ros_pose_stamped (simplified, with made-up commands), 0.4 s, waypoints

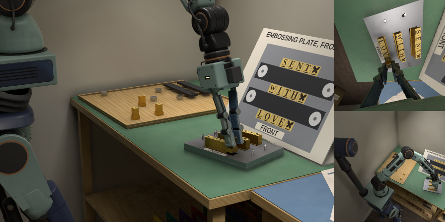R 419 -437 63, 7 -27 -96, 96 28 -1, 15. Base. Camera -292 -1476 498, 44 85 -28, 89 -46 -2
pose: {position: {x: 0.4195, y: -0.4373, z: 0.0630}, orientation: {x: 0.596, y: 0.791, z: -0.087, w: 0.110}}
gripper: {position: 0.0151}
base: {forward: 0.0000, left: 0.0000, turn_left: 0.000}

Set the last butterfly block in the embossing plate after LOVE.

pose: {position: {x: 0.4191, y: -0.4360, z: 0.0511}, orientation: {x: 0.596, y: 0.791, z: -0.086, w: 0.108}}
gripper: {position: 0.0003}
base: {forward: -0.0001, left: 0.0000, turn_left: 0.000}
